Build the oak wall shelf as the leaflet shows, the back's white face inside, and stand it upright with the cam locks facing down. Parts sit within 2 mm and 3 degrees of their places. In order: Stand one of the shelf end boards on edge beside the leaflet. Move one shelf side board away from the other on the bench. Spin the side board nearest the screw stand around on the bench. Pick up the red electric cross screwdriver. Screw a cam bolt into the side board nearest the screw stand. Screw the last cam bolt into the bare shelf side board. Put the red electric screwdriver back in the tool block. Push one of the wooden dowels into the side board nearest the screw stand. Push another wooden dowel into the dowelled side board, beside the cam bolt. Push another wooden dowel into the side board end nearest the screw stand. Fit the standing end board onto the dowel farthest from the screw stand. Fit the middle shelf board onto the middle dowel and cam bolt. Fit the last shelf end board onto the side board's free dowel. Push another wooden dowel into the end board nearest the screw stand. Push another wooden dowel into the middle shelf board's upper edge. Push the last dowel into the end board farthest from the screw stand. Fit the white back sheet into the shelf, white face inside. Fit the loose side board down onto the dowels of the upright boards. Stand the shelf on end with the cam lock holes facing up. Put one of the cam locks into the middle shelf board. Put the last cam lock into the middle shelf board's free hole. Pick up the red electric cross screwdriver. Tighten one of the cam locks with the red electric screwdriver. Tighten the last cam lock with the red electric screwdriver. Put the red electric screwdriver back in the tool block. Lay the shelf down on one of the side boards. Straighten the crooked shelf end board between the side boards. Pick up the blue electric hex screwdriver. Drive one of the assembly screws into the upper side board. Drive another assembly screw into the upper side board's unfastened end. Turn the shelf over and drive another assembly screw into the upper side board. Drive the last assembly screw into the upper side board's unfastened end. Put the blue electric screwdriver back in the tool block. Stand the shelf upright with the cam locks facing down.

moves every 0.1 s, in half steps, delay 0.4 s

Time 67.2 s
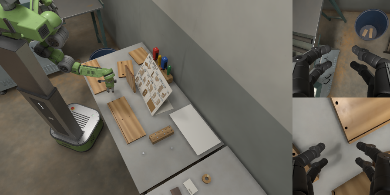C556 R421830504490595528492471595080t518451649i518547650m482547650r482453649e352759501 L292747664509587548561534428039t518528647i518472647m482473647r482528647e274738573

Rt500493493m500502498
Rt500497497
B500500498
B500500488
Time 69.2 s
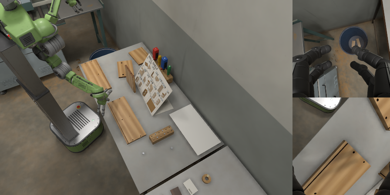C556 R414830465500595530526471592126t518399627i518602629m482601629r482397629e349759486 L349747660526587542531534411039t518528647i518472647m482473647r482528647e301738581

R532500478494520504500t500508506i500488509m500488509r500512509
R536498476494522504500t500502502i500498501m500498501r500502501
R532498478494520504500t500504503i500495503m500493504r500507504
R536498474492522504500t500515508i500477511m500475511r500525511
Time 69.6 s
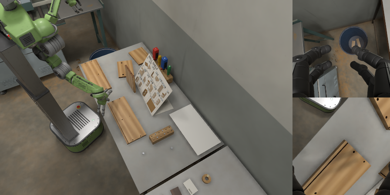C556 R415830464500596529527472592126t518399627i518602629m482599631r482399629e349759486 L349747660526587542531534411039t518528647i518472647m482473647r482528647e301739581

R544498468490526504500t500501501i500500499m500503498r500498499
R552500463490532504500
R558504461488534504500
R560510461486536504500t500497498m500506496r500495496
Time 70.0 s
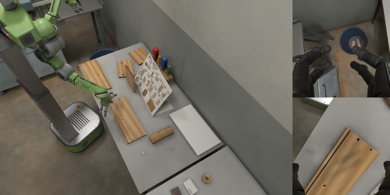C556 R422830460501597525542477588126t518405631i518595634m482591636r482407635e354759482 L349747660526587542531534411039t518528647i518472647m482473647r482528647e301739581

R562514461486536504500i500502499
R558518461486534504500
R552518465488532504500
R542516472490526502500
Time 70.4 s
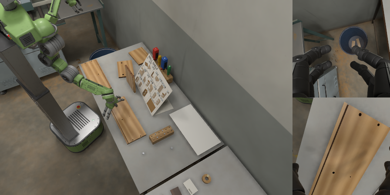C556 R434831452502599516563486577126t518405632i518595633m482595633r482404633e364760477 L349747660526587542531534411039t518528647i518472647m482473647r482528647e301739581

R534514478490520500500
R532512476490520500500
R530512474492522502500
R520506484494514502500
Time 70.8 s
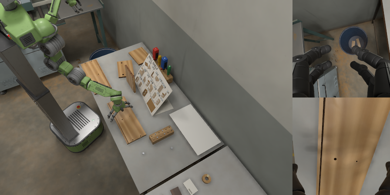C556 R447835444501600507580495559126t518404631i518596632m482596633r482403632e376760472 L350747660526587542531534411039t518528647i518472647m482473647r482528647e301739581

R506502494
hold
hold
hold
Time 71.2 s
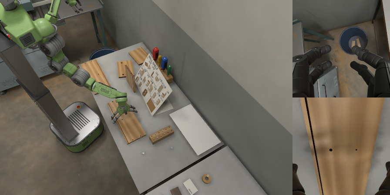C556 R454838438500600501588500547126t518404631i518596632m482596633r482403632e384759469 L349747660526587542531534411039t518528647i518472647m482473647r482528647e300739581

hold
R498516502
R498534504
R498542504500500498500
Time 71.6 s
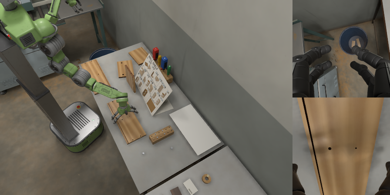C556 R454838438500600500588500547126t518404631i518596632m482596633r482403632e385759469 L350747660526587542531534411039t518528647i518472647m482473647r482528647e300739581

R496540502
R496532500
R498520500
R498510500
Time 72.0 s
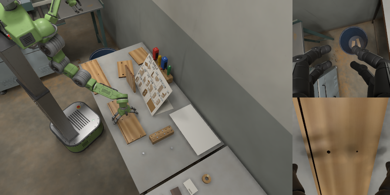C556 R454843439500600500588500547126t518404631i518596632m482596633r482403632e386760469 L350747660526587542531534411039t518528647i518472647m482473647r482528647e301739581

hold
hold
Rt500503503i500497502m500498501r500503502
Rt500509507i500491506m500492505r500509506
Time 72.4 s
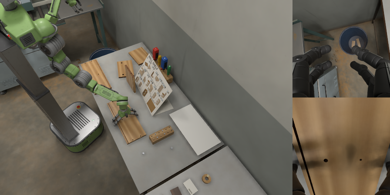C556 R454849439500600500588500547126t518404631i518596632m482596633r482403632e386762468 L350747660526587542531534411039t518528647i518472647m482473647r482528647e301739581

Rt500513509i500488508m500489507r500512508
Rt500505504i500489507m500489507r500511507
Rt500504503i500496503
Rt500501500i500496502m500496502r500505502
Rt500506503i500488506m500489505r500512506
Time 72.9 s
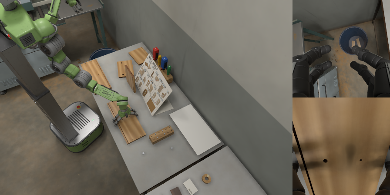C556 R454850439500600500588500547126t518408635i518593634m482594634r482407634e387762468 L350747660526587542531534411039t518528647i518472647m482473647r482528647e301739581

Rt500511505i500480508m500481508r500520508
Rt500513506i500477509m500479509r500523510
Rm500480508r500523509
Ri500480508
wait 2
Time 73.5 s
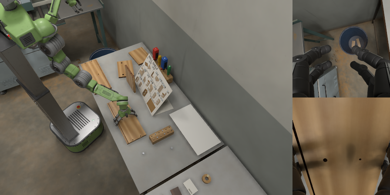C556 R454849439501600500588500547126t518414639i518586639m482586639r482413638e387762468 L349747660526587542531534411039t518528647i518472647m482473647r482528647e301739581

R480502490
R466498480
R456496474500502500500
R454494472500506500500
R466494478500518500500
R482492488500528500500
R494492496500534500500
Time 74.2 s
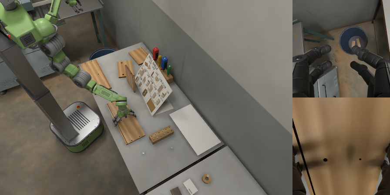C556 R451849437500600500588500547126t518415639i518586639m482586639r482414639e384762468 L350747660526587542531534411039t518528647i518472647m482473647r482528647e300739581

R500492500500538500500
R500492500500538498500
R500492500500538498500
R498494500500538500500
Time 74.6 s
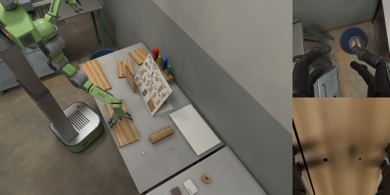C556 R444849433500600500593500536126t518415639i518586639m482586639r482414639e379763468 L349747660526587542531534411039t518528647i518472647m482473647r482528647e301739581

R498494500500538500500
R498494500500538500500
R498494500500538500500
R498494500500538500500
